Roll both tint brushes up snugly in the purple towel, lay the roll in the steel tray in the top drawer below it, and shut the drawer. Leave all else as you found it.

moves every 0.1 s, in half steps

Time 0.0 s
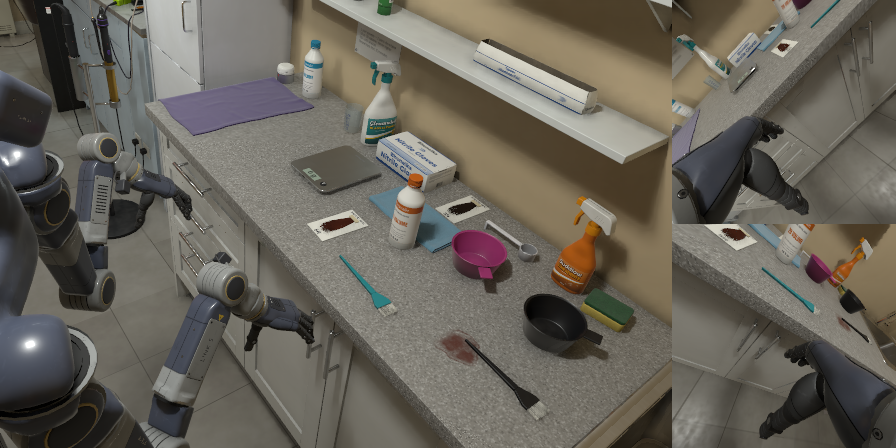C538 R493725437500600500591500542096t515488623i521606624m504606625r487607622l472604602e448722369 L418718517500600500409500458096t515512623i521394624m504394625r487393622l472396602e390725462

R499498498 L499498498
R499494498 L499494498
R499480498e500482500 L499480498e500482500
R499464498e499464498 L499464496e499464498
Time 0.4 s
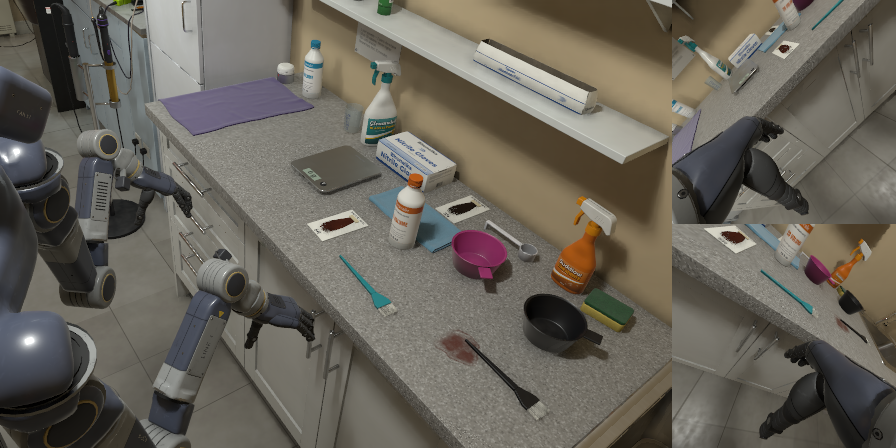C538 R493722438500600500591500542096t515488623i521606624m504606625r487607622l472604602e448721369 L418714517500600500409500458096t515512623i521394624m504394625r487393622l472396602e390724463

R499452496e501456502 L499452496e501456502
R499450496e503458503 L499448496e500456508
R499452498e503458503 L499450498e498458507
R499458498e500458500 L498458499e500460500
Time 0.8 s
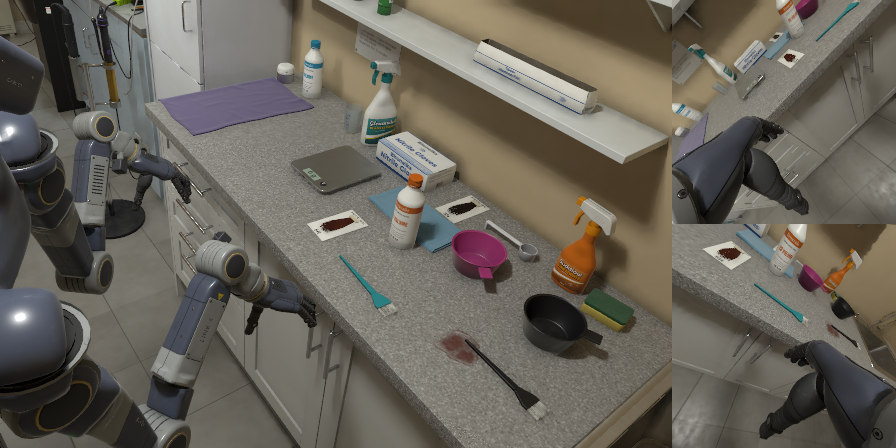C538 R493713437500600500591500542096t515488623i521606624m504606625r487607622l472604602e448711370 L418705517500600500409500458096t515512623i521394624m504394625r487393622l472396602e390714464

R497462497e499460498 L498462499e503460497
R499470496e496464493 L499470496e501462489
Re496478495 L499484496e499478488
hold
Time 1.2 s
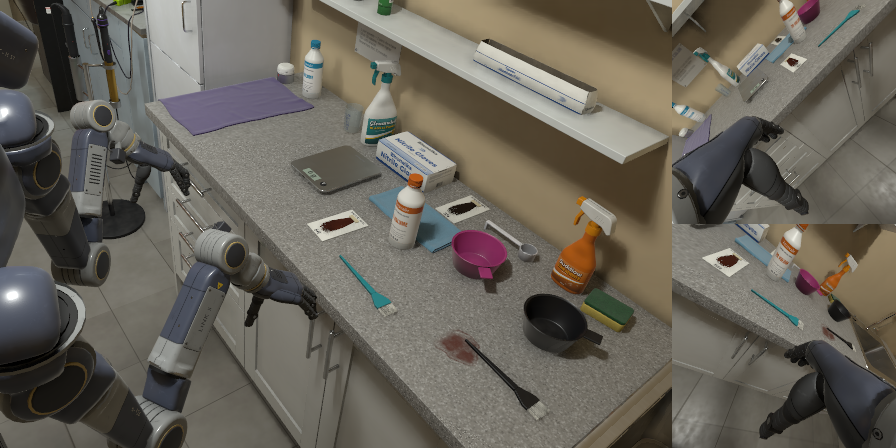C538 R493707437500600500591500542096t515488623i521606624m504606625r487607622l472604602e448704368 L418699517500600500409500458096t515512623i521394624m504394625r487393622l472396602e390706462

hold
hold
R498496499
E499500
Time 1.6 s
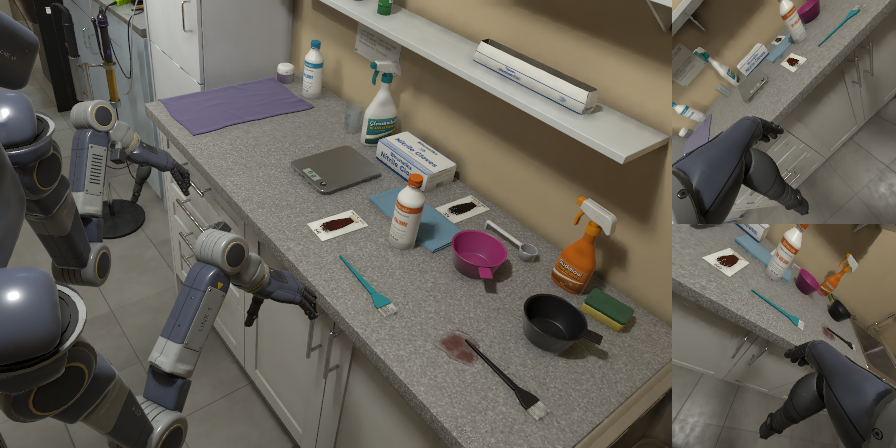C538 R493707437500600500591500542096t515488623i521606624m504606625r487607622l472604602e448704369 L418699517500600500409500458096t515512623i521394624m504394625r487393622l472396602e390707462

E485503
E457509
E423516
E393522
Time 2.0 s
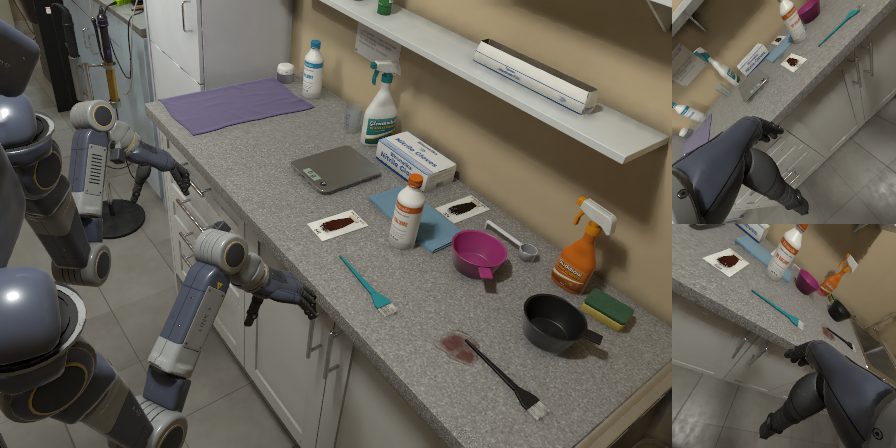C538 R493707437500600500591500542096t515488623i521606624m504606625r487607622l472604602e448704369 L418699517500600500409500458096t515512623i521394624m504394625r487393622l472396602e390707462

E376526
E374526
E388524
L500498497 E417518
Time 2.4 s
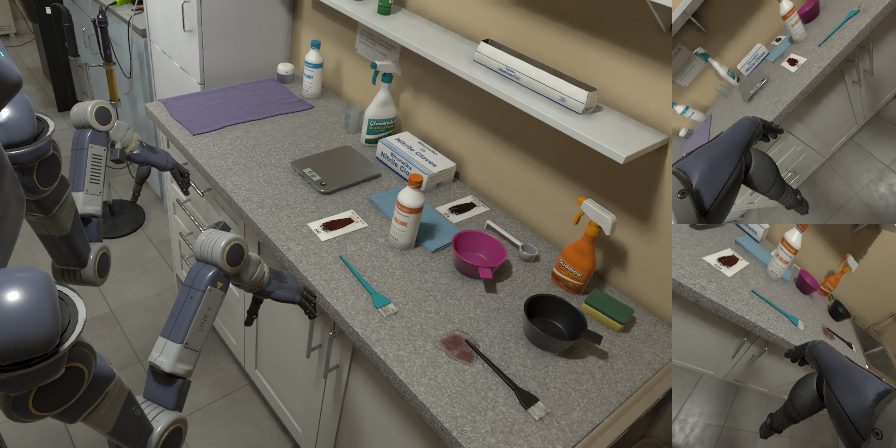C538 R493707437500600500591500542096t515488623i521606624m504606625r487607622l472604602e448704369 L418699517500600500409500458096t515512623i521394624m504394625r487393622l472396602e390707462

E452510
hold
hold
hold
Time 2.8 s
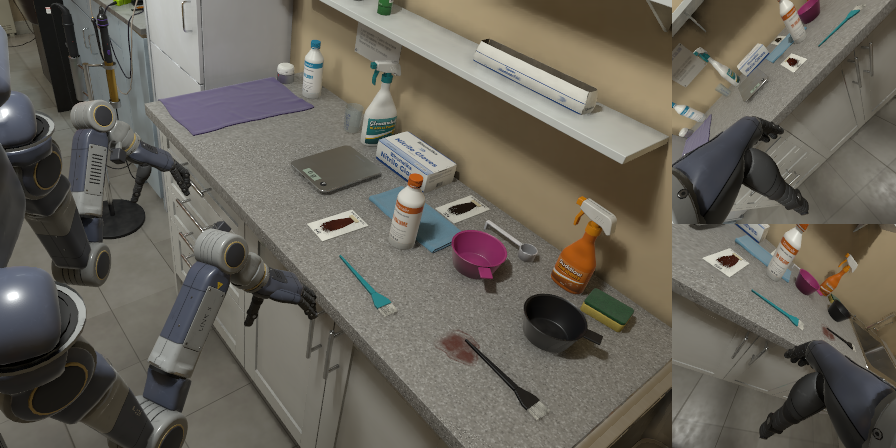C538 R493707437500600500591500542096t515488623i521606624m504606625r487607622l472604602e448704369 L418699517500600500409500458096t515512623i521394624m504394625r487393622l472396602e390707462

hold
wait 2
B501499500
B506495503
B514489507
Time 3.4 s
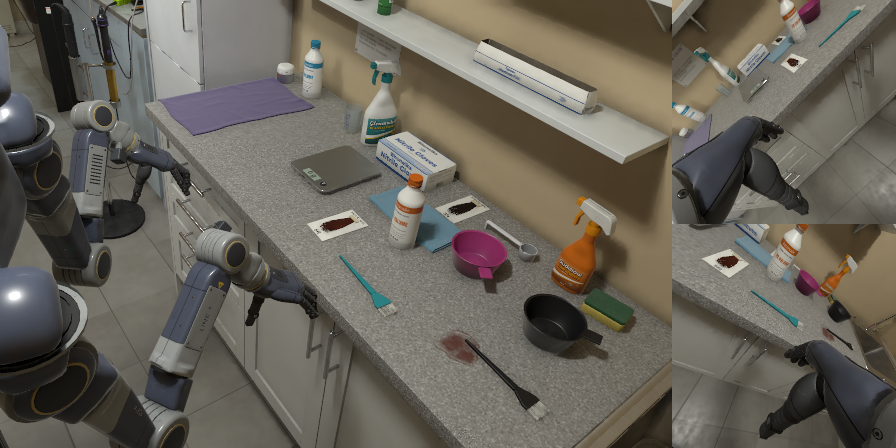C538 R494706438500600500590500543096t515488623i521606624m504606625r487607622l472604602e449704368 L418699517500600500410500457096t515512623i521394624m504394625r487393622l472396602e391707462

B523482510
B531475513
B538470517
B543466520
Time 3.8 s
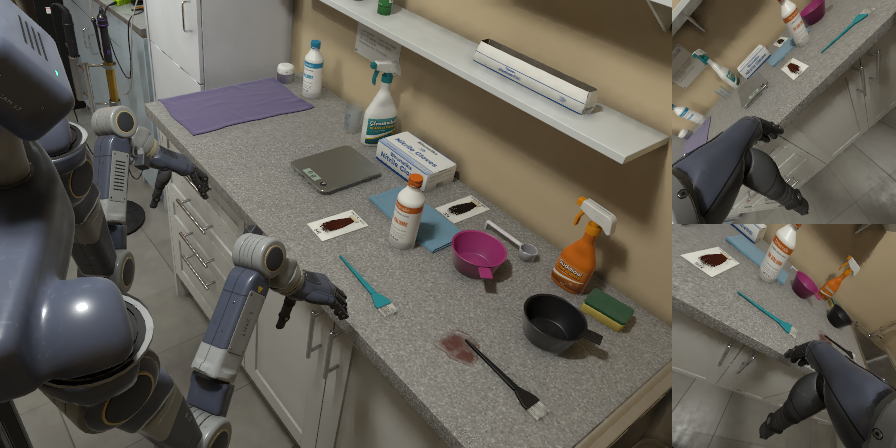C538 R508706438500600500589500546096t515488623i521606624m504606625r487607622l472604602e466704367 L429699514500600500411500454096t515512623i521394624m504394625r487393622l472396602e404707458

B548463522
B550461523
B551460523
B550461522
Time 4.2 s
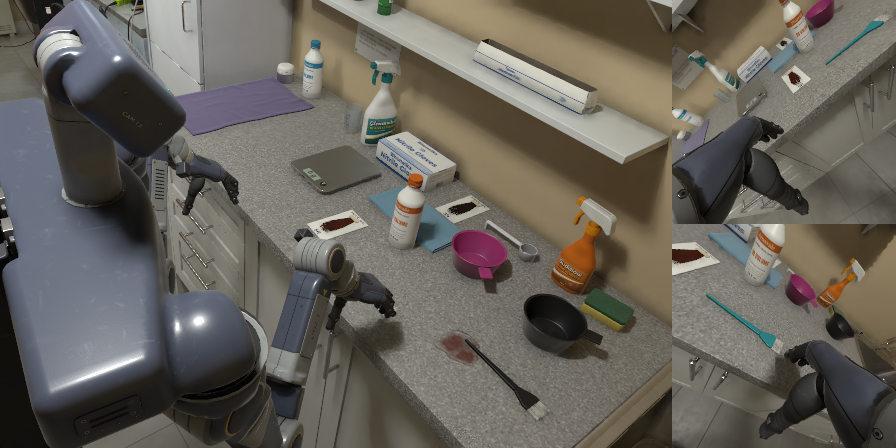C538 R534707441500600500585500553096t515488623i521606624m504606625r487607622l472604602e494704367 L450699510500600500415500447096t515512623i521394624m504394625r487393622l472396602e427707453

B548463522
B545465520
B539469518
B532474515
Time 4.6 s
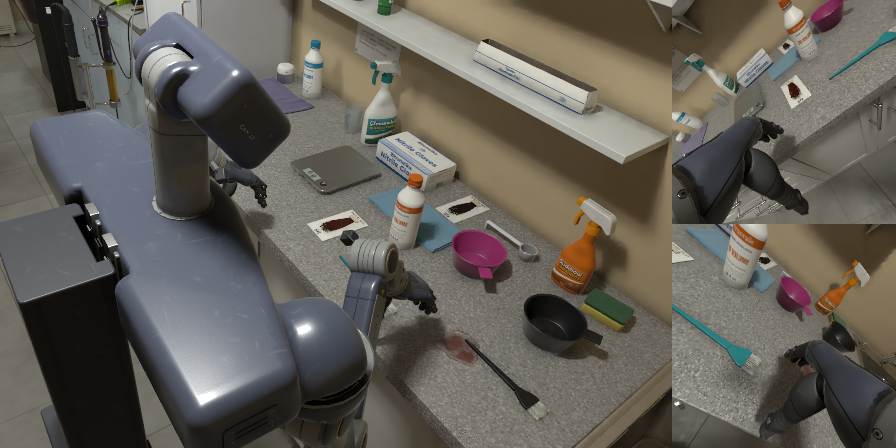C538 R555707444500600500581500558096t515488623i521606624m504606625r487607622l472604602e520704368 L467699508500600500418500442096t515512623i521394624m504394625r487393622l472396602e447707450

B525480511
B517487507
R496498499 B508494504
hold
